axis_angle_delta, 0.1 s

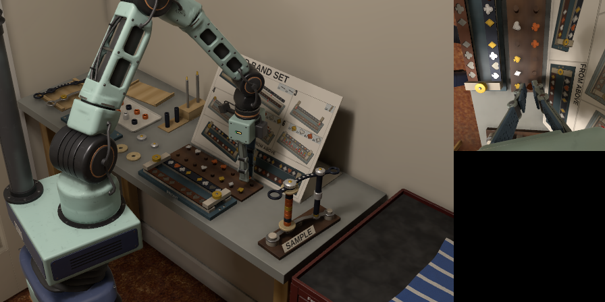R 481 43 58, 1 0 -100, 88 48 1, 16. Base. Camera -340 -1125 1093, 45 69 -56, 84 -54 0

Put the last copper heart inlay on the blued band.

position: -3.7 1.2 0.3; rotation: 0.01 0.10 -1.00 6.9; gripper: 1.3
base: 0.0 0.0 0.0
